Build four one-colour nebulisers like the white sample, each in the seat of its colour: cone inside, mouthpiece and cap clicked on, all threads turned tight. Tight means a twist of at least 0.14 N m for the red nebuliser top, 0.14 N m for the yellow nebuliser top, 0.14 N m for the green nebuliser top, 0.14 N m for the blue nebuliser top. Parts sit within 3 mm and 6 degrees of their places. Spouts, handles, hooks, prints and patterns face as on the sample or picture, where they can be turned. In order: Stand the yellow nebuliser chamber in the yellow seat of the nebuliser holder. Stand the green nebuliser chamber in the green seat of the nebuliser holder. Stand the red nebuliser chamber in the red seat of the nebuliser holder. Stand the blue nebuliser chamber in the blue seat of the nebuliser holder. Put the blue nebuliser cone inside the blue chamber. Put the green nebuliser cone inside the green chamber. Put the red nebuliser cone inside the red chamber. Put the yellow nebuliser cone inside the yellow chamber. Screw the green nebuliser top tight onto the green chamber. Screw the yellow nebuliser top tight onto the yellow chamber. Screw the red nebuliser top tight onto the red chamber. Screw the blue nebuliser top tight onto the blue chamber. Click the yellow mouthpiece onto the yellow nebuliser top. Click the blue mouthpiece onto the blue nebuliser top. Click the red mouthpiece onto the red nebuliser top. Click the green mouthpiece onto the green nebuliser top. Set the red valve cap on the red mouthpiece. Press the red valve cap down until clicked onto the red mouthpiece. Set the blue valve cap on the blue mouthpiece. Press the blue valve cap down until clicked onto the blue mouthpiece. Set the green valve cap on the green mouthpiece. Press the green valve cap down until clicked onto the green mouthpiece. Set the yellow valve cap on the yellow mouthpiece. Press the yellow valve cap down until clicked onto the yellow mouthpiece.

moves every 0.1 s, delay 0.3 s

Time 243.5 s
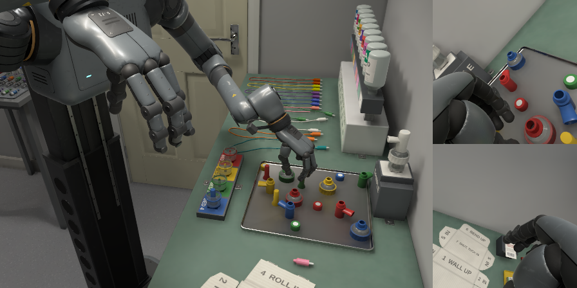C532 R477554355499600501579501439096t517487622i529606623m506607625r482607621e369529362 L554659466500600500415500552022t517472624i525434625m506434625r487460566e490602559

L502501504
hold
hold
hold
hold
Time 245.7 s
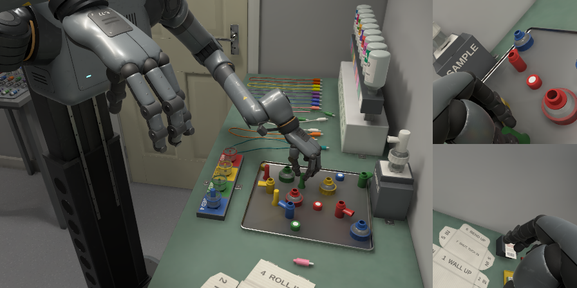C532 R477554355499600501579501439096t517487622i529606623m506607625r482607621e369529362 L558666472500600500416501554007t516467624i524443626m506443626r487460566e489601560

hold
L499498500i499507498m500505498r500500497
L500496500m500506498r500500497
L499489500500504500500
L496478498500511500500m500506497r500500497
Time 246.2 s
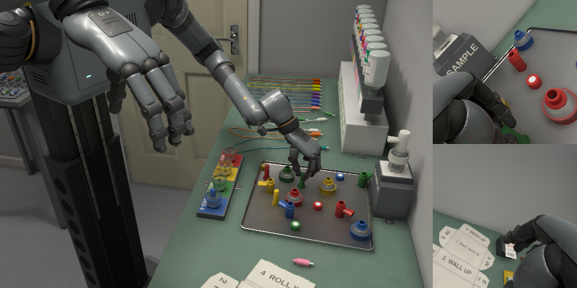C532 R477554355499600501579501439096t517487622i529606624m506607625r482607621e369529362 L558666472500600500416500554006t516465623i524443625m506443625r487460564e489601560

L486472494500519500500t502488496
L471472488500525500500r500499497
L459476485500529500500t502487496
L452482485500530501500
L449488489500531501500i499508497r500499499
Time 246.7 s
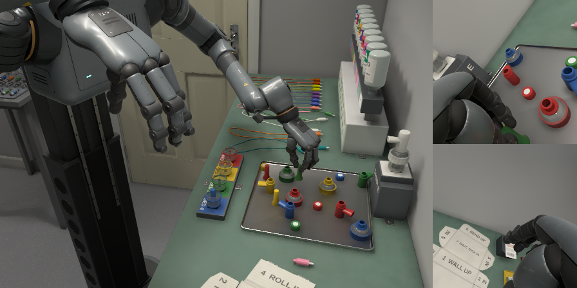C532 R477554355499600501579501439096t517487622i529606623m506607625r482607621e369529362 L554656470501600500429501570005t516465623i524443625m506443625r487460559e493594565

L448493493500531501500
L447496498500530501500
L447498503500530501500r500499499
L447500508500530501500
L447502512500530501500
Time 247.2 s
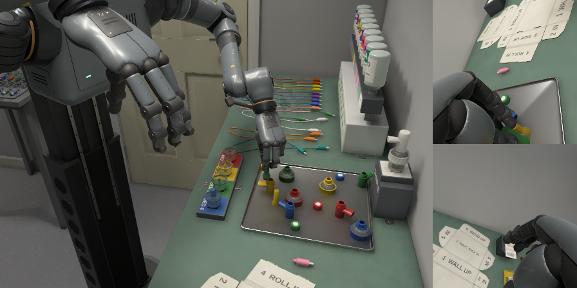C532 R477554355499600501579501439096t517487622i529606624m506607625r482607621e369529362 L527649463501600500478500598005t516465623i524443625m506443625r487458557e500578571

L455504513500527501500
L466506512500521501500
L479506508500514501500
L491503504
hold
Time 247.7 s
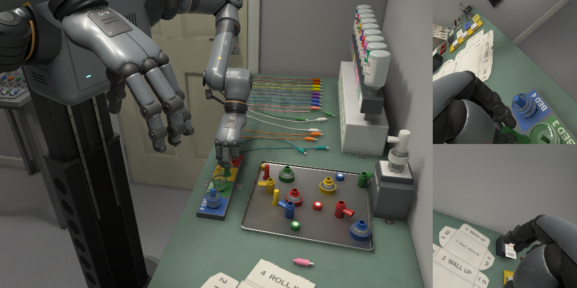C532 R476554355499600501579501439096t517487622i529606623m506607625r482607621e369529362 L499650468501600499533500594005t516465623i524443625m506443625r486457556e506565571

hold
hold
L500505501497500502500
L500510501495500503500
L500511501
L500509501
